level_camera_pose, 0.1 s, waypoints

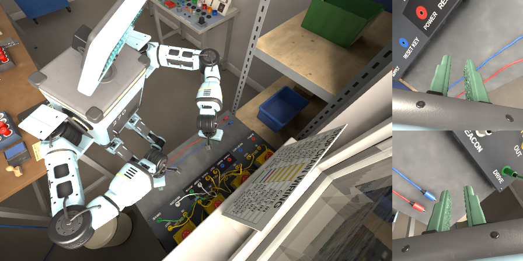R -177 858 200, -6 97 -24, 21 -22 -95, 20. L 84 860 424, 24 97 3, -91 21 35, 20. Base. Camera 983, -1 87 50, 100 1 0
R456715300494597476521478405020 L521715356524597503409521535020 B500500500

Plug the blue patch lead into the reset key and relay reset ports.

R454716305482594472531479407020 L526715365529595515413520544020
